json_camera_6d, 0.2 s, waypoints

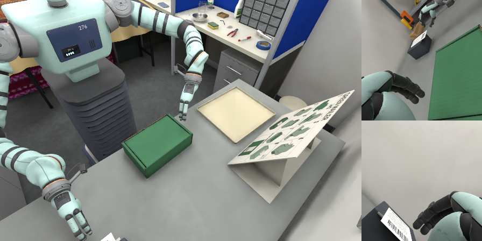R -246 285 485, 42 88 22, 49 -2 -87, 20, tips 13 24 103, 18 55 104, 3 58 105. L 14 -33 726, -6 75 66, 21 -63 74, 65, tips 12 -1 105, 17 -78 105, 4 -78 105. Base. Camera 1484, 3 -66 -75
{"right": {"position": [-0.246, 0.285, 0.485], "rotation": [0.761, -0.477, 0.440, 0.494, -0.016, -0.870], "gripper": 0.020, "thumb": [0.013, 0.024, 0.103], "index": [0.018, 0.055, 0.104], "middle": [0.003, 0.058, 0.105]}, "left": {"position": [0.014, -0.033, 0.726], "rotation": [-0.976, -0.182, 0.122, 0.211, -0.633, 0.745], "gripper": 0.065, "thumb": [0.012, -0.001, 0.105], "index": [0.017, -0.078, 0.105], "middle": [0.004, -0.078, 0.105]}, "base": [0.000, 0.000, 0.000]}

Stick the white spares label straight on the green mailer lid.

{"right": {"position": [-0.238, 0.293, 0.495], "rotation": [0.760, -0.476, 0.443, 0.423, -0.155, -0.893], "gripper": 0.019, "thumb": [0.013, 0.023, 0.104], "index": [0.018, 0.055, 0.104], "middle": [0.003, 0.058, 0.105]}, "left": {"position": [0.014, -0.033, 0.726], "rotation": [-0.976, -0.182, 0.122, 0.211, -0.633, 0.745], "gripper": 0.064, "thumb": [0.012, -0.001, 0.105], "index": [0.017, -0.077, 0.105], "middle": [0.004, -0.078, 0.105]}, "base": [0.000, 0.000, 0.000]}
